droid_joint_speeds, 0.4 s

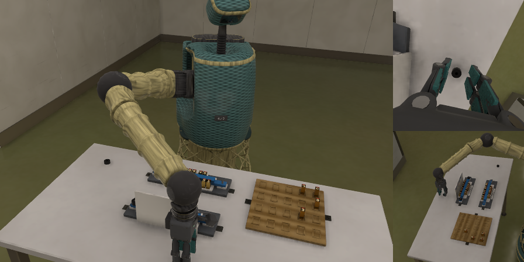R joints 112 24 56 67 119 76 -39, 942 -172 929, 1 1 -100, 95 -30 0, 41. Torso joints 543. Base. Camera 1622 -180 1703, -87 4 -49, 3 100 2

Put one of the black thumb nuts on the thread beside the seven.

[-0.02, -0.01, 0.00, 0.01, -0.01, -0.02, 0.01, 0.67, 0.000, 0.000, 0.000, 0.000]
